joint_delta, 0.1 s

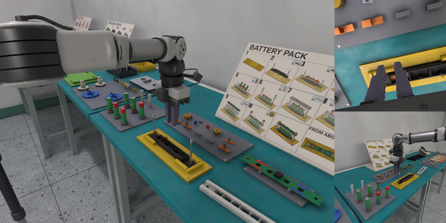R joints 64 103 -96 103 -79 82 22, 729 -107 64, 0 0 -100, 28 -96 0, 16. Torso joints 586. Base. Camera 506 -689 409, 30 84 -45, 94 -34 -1

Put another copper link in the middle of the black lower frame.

R431498498422508513492500
